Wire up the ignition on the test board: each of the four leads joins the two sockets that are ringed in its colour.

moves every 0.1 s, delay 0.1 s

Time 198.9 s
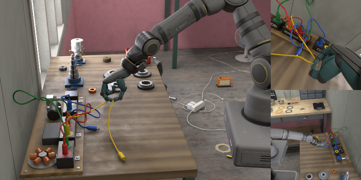C526 R483646531497596474400499508000t515533591i516544592m505538552e579569564

R498525507495505501500
R499520506497504500500
R499512504498502500500t500507496i500494496m500500502
Rt500500498i499502498m500500505
Rt500495500i499507500m500499509
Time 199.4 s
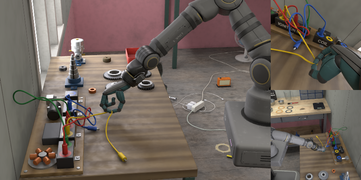C526 R482658533494594466401500516000t515532591i516544592m505538553e574572564

R501500503t500494500i499507500
Rt500494501i499507501
Rt500497500
Rt500499500m500500501
Rt500498500i499503499
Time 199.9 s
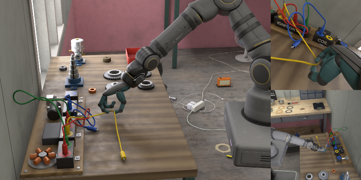C526 R482658533494594466401500516005t515527590i515553592m505536561e574572564

R500496503
R501492506
R501485509i499500500
R502481511t500503499i500498499
R502477511t501507497i501494498m500500498
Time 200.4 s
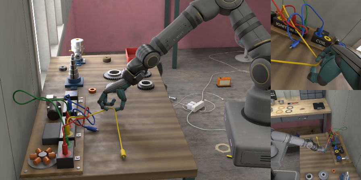C526 R482656535494594466401499516009t515525590i514557591m505536562e576572566

R502476510t501510496i502491496m500500497
R501482507
Ri501495498m500500497
Rt500502500m500500497
R500500501t500500501i500499500
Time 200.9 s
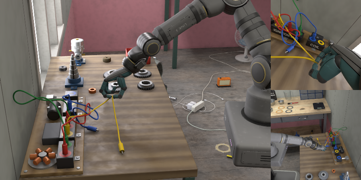C526 R483648538494594466401500516000t516533587i516550589m505536559e581572570

Rt500499502i500499501m500500497
Ri499500501
Rt499499502
Rm500501500
Ri500500501m500500501
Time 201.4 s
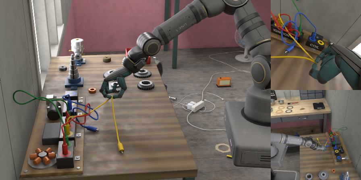C526 R483648538494594466401500516000t515533589i515550590m505537555e581572570

Rt500499501m500500502
Rm500500503
hold
Rm500500502
Rm500500502
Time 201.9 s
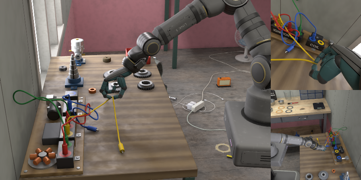C526 R483648538494594466401500516000t514532590i515550591m505537558e581572570

hold
R499502499i500501500
R498509496t500494501i499505500m500500502
R497516493t499487502i498511500
R497521491t499484501i498512500m500500503
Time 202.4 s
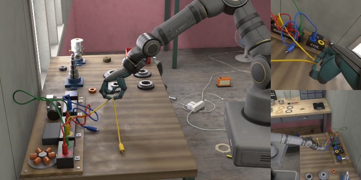C526 R482649538494594466401500516000t514531590i515551591m505537560e580572570

R496523492t499488500i498510500
R496522494t500493499i500505500m500500501
R496517497e487501489
R496510499e491501492
R496503501e495501497
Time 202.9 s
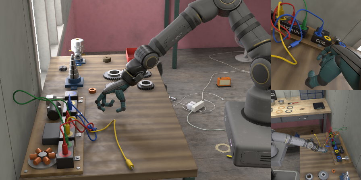C526 R481658535494594466401500516023t514515591i514564592m505537563e574573566

R496498504e500503504
R498493508
R500487511
R503480512
R504474510
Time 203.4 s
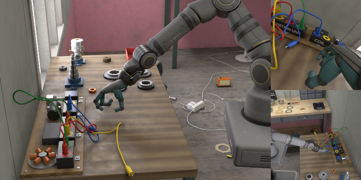C526 R480657537494594466401500517023t514515591i514564592m505537562e574574567

R504475507
R502483503
hold
hold
hold
